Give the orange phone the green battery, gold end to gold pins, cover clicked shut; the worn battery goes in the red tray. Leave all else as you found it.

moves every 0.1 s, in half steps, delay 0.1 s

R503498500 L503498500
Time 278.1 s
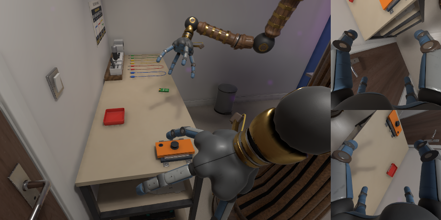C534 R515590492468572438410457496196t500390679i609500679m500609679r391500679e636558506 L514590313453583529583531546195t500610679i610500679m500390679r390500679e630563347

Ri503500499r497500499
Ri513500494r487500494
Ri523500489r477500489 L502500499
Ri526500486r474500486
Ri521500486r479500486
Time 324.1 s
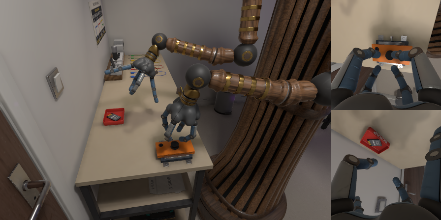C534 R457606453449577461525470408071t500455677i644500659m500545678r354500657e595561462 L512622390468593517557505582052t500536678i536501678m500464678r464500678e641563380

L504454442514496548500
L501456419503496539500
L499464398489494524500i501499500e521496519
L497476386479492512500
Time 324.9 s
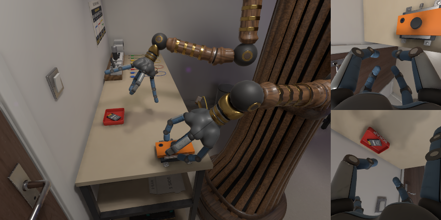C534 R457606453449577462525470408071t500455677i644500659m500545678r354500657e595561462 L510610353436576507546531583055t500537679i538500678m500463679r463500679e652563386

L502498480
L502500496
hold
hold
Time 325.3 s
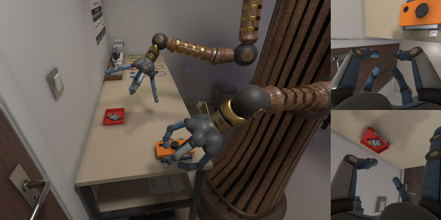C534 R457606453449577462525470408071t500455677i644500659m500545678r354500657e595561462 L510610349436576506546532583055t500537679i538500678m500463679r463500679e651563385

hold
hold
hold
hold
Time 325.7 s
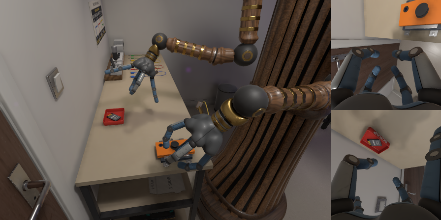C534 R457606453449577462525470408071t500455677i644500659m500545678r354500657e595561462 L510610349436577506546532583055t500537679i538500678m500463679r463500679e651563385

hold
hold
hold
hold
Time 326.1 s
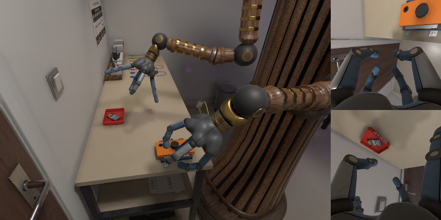C534 R457606453449577462525470408071t500455677i644500659m500545678r354500657e595561462 L510610349436577506546532583055t500537679i538500678m500463679r463500679e651563385

done
